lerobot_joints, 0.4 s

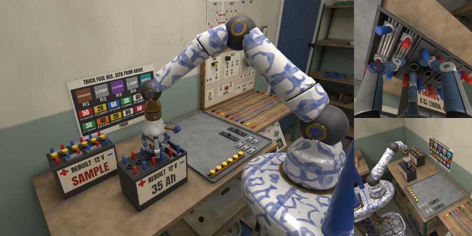R joints -5 44 34 92 -31 52 -40, 509 245 170, 2 0 -100, -2 100 0, 34, tips 0 -26 146, 22 12 145, -21 12 146. Torso joints 592. Base. Camera -104 615 666, 71 -55 -45, -63 -77 -4
{"j1.pos": -5.5, "j2.pos": 44.2, "j3.pos": 34.0, "j4.pos": 92.3, "j5.pos": -30.7, "j6.pos": 52.0, "j7.pos": -40.0, "grip.pos": 24, "thumb_x.pos": 0.0, "thumb_y.pos": -26.3, "thumb_z.pos": 146.3, "index_x.pos": 21.9, "index_y.pos": 12.4, "index_z.pos": 145.5, "middle_x.pos": -20.5, "middle_y.pos": 12.1, "middle_z.pos": 146.2, "t1.pos": 592.3, "forward.pos": 0.0, "left.pos": 0.0, "turn_left.pos": 0.0}

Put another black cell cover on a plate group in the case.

{"j1.pos": -4.7, "j2.pos": 42.5, "j3.pos": 35.2, "j4.pos": 91.3, "j5.pos": -29.1, "j6.pos": 54.9, "j7.pos": -41.3, "grip.pos": 27, "thumb_x.pos": 0.0, "thumb_y.pos": -25.8, "thumb_z.pos": 146.3, "index_x.pos": 24.5, "index_y.pos": 14.0, "index_z.pos": 146.4, "middle_x.pos": -22.2, "middle_y.pos": 12.8, "middle_z.pos": 146.3, "t1.pos": 592.3, "forward.pos": 0.0, "left.pos": 0.1, "turn_left.pos": 0.0}
